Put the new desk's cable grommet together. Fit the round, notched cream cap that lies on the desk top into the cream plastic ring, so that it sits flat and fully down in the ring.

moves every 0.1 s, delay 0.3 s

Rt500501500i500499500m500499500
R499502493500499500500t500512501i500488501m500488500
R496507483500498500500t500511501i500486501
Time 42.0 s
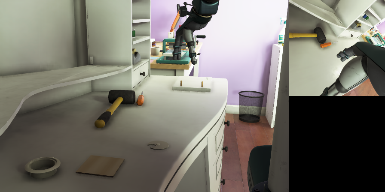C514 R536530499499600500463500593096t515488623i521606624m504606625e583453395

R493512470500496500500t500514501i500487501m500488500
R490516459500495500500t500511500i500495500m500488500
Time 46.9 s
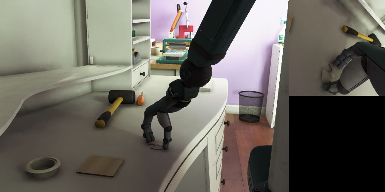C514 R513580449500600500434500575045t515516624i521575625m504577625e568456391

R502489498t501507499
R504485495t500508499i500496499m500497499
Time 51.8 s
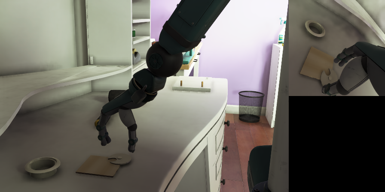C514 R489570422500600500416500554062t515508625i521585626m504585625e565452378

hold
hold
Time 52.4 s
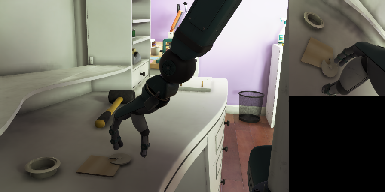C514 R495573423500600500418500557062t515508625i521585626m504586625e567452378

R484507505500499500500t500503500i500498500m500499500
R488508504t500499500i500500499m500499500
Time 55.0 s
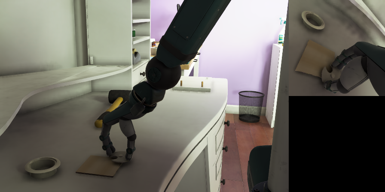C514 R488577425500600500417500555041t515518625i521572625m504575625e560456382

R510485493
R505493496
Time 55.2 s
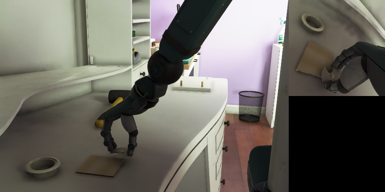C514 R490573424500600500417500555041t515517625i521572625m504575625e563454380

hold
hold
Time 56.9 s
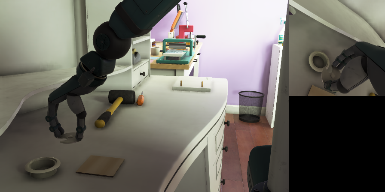C514 R460560414500600500408500540041t515517625i521572625m503575625e554458376

hold
R501500499500500501500
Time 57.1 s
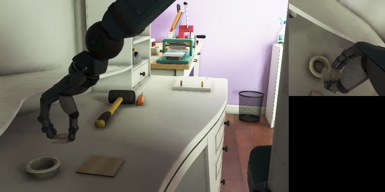C514 R456560412500600500408500539041t515517625i521572625m503575625e552459376

hold
hold
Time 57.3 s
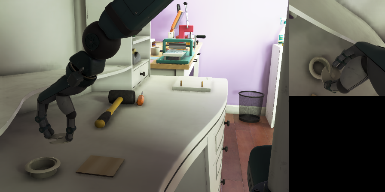C514 R456560412501600500408501538041t515517625i521572625m503575625e552459376

R492508499500499500500
R484517498
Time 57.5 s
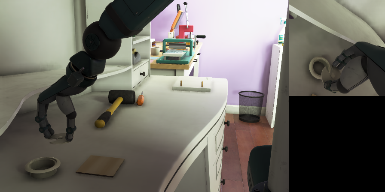C514 R456560412500600500408500539041t515517625i521572625m503575625e552459376

R481521498500498500500
R483520497
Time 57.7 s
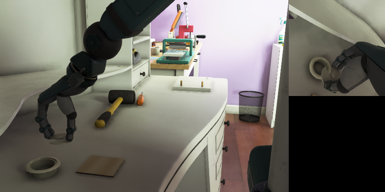C514 R456560412500600500408500539041t515517625i521572625m503575625e552459376

R487515497500499500500
R490511498500499500500
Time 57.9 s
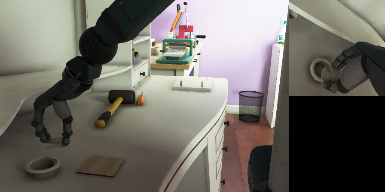C514 R452564412500600500407500538041t515517625i521572625m503575625e548462377

R493507499
R496506499
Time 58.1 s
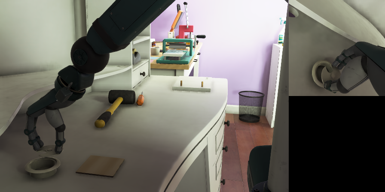C514 R448568411500600500407500536041t515517625i521572625m503575625e544465378

hold
R499500500
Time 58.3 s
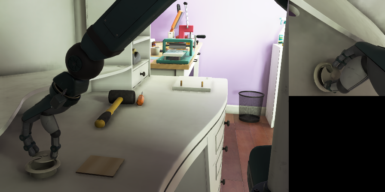C514 R446571411500600500407500536041t515517625i521572625m503575625e542468378

hold
hold
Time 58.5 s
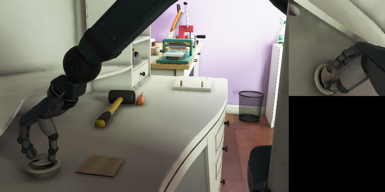C514 R445572411500600500406500535041t515517625i521572625m503575625e541469378

R500502499
R501504499
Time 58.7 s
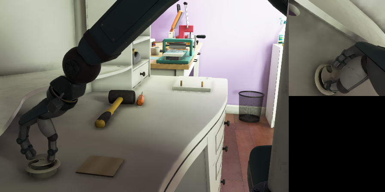C514 R445572411500600500406500535041t515517625i521572625m503575625e541469378

R501505500
R500504500
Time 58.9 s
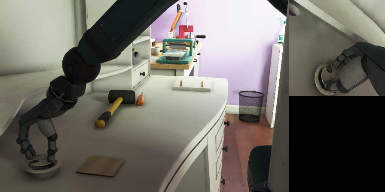C514 R445572411500600500406500535041t515517625i521572625m503575625e541469378

R500503500
hold
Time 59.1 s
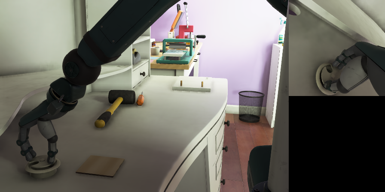C514 R445573410500600500406500535041t515517625i521572625m503575625e540469378

R500501500
hold
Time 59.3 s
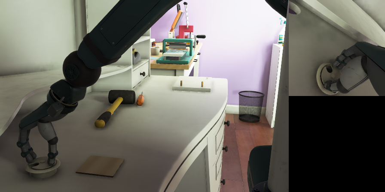C514 R445574410500600500406500535041t515517625i521572625m503575625e540470379

hold
Ri500496499
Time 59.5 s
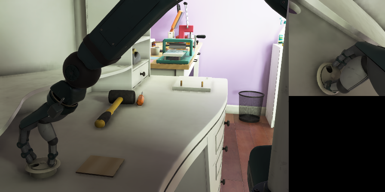C514 R445575411500600500406500535041t515517625i521572625m503575625e540470379

Rt500505499i500500499m501500500
Rt500497500i500508500m501506500
Rt500491500i500513501m500510500
Rt500490500m500510500
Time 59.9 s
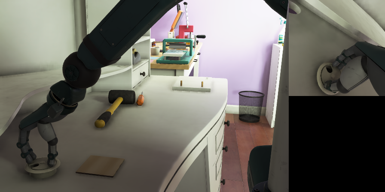C514 R445575410500600500406500535041t515517625i521572625m504575625e540470379

Rt500492500m500508500
Rt500497500
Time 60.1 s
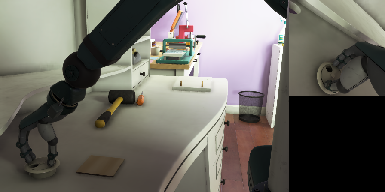C514 R445575410500600500406500535045t515517624i521576625m504578625e540470379

Rm500502500
Rm500499500
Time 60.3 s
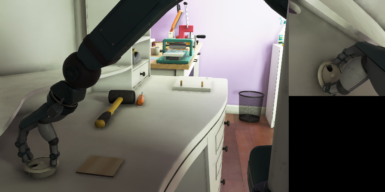C514 R445575410500600500406500535059t515510624i521584626m504585625e540470379

Rm500498500
hold
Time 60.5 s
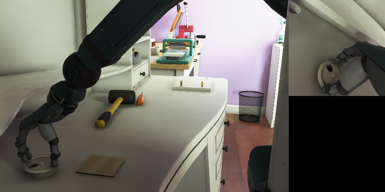C514 R445575410500600500406500535062t515508624i521585626m504586625e540470379

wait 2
R501499500
hold
R500499500
R500499500
R502497499
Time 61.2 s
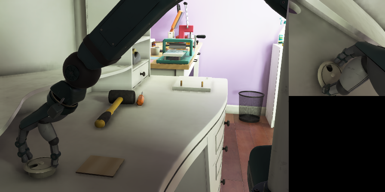C514 R445575410500600500406500535062t515508624i521585626m504586625e540470379

R504494498
R507491497
R511487496
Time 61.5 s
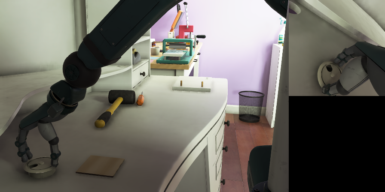C514 R445574411500600500406500535062t515508624i521585626m504586625e540470379

R515479494
R519473493
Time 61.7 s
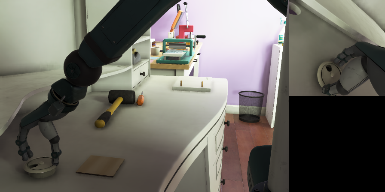C514 R446573410500600500406500535062t515508624i521585626m504586625e541469378

R520470492
R517472493
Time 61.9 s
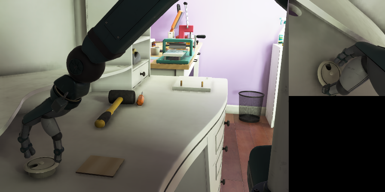C514 R448571409500600500406500535062t515508624i521585626m504586625e543466377

R510483496
hold
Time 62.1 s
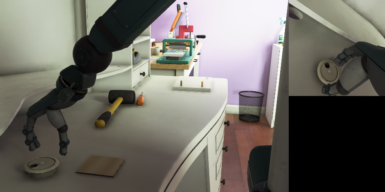C514 R452565408500600500406500535062t515508624i521585626m504586625e548462376

R500500500
R500500500
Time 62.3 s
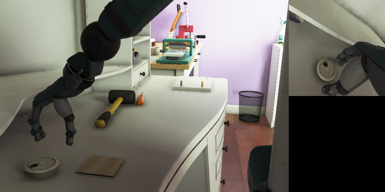C514 R456559406500600500406500535062t515508624i521585626m504586625e553458374

hold
hold
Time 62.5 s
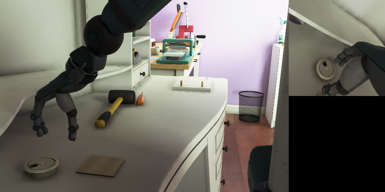C514 R457557406500600500406500535062t515508624i521585626m504586625e554457373

hold
hold
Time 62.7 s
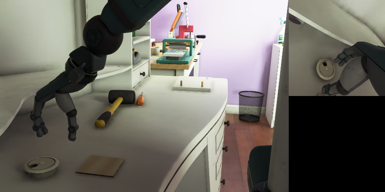C514 R457557406500600500406500535062t515508624i521585626m504586625e554457373

hold
hold
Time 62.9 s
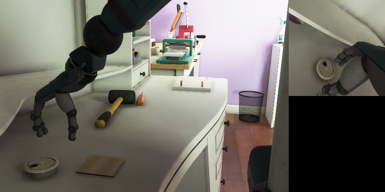C514 R457557406500600500406500535062t515508624i521585626m504586625e554457373

hold
hold
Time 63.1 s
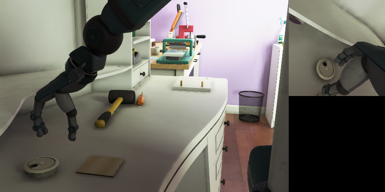C514 R457557406500600500406500535062t515508624i521585626m504586625e554457373

hold
hold
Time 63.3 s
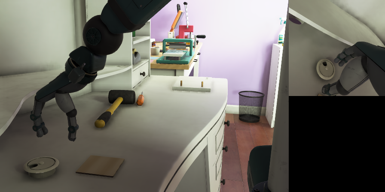C514 R457557406500600500406500535062t515508624i521585626m504586625e554457373

hold
hold
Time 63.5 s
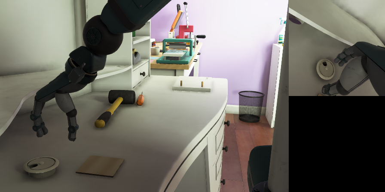C514 R457557406500600500406500535062t515508624i521585626m504586625e554457373

done
